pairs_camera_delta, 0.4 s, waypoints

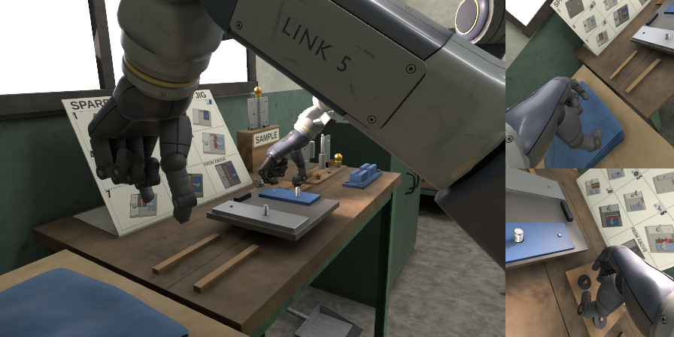R 77 42 884, 4 97 24, -100 5 -7, 26, tips 16 18 107, 16 75 107, 6 43 75, -10 40 66, -21 39 60. L -91 37 363, 4 97 25, 64 17 -75, 41, tips 15 -9 117, 15 -85 118, 6 -44 74, -10 -40 66, -21 -39 59. Base. Camera 296, -4 -97 -25

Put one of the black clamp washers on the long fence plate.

R: position x=+0 y=+17 z=+4 grip=+1 thumb thumb_x=+0 thumb_y=+0 thumb_z=+0 index index_x=+0 index_y=+0 index_z=+0 middle middle_x=+0 middle_y=+0 middle_z=+0 ring ring_x=+0 ring_y=+0 ring_z=+0 little little_x=+0 little_y=+0 little_z=+0 | L: position x=+0 y=+0 z=+0 rotation rx=-0.1 ry=+0.0 rz=-0.2 thumb thumb_x=+0 thumb_y=+0 thumb_z=+0 index index_x=+0 index_y=+0 index_z=+0 middle middle_x=+0 middle_y=+0 middle_z=+0 ring ring_x=+0 ring_y=+0 ring_z=-1 little little_x=+0 little_y=+0 little_z=+0 | base forward=+0 left=+1 turn_left=+0.0
